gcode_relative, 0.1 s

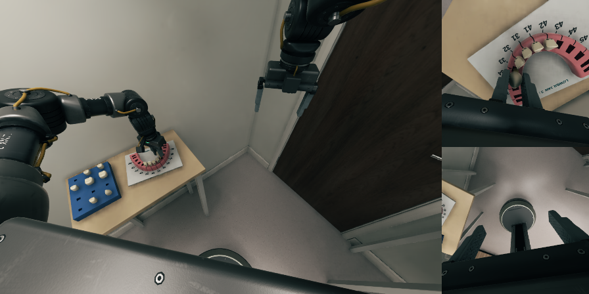R 520 -85 422, 0 0 -100, 0 -100 0, 110. L 530 398 86, 0 0 -100, 17 99 0, 21. Base. Camera 126 14 699, 63 11 -77, 18 -98 0

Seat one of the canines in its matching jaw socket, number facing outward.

T2 G91 G1 X-0.3 Y-1.0 Z-2.4 A0.0 B0.0 C0.0 S18.1
